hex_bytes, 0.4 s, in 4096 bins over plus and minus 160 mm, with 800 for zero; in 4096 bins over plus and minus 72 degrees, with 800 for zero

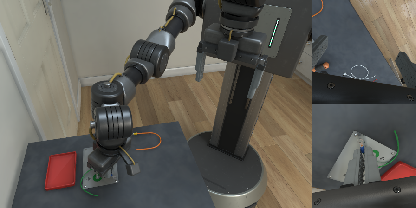R -126 556 401, -17 98 11, -55 0 -84, 5. L 155 299 451, 0 100 0, 84 0 -54, 110. Camera 603, 0 62 78, 100 -1 0

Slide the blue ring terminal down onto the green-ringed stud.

7D780071B800800800FF8800800800800800800000
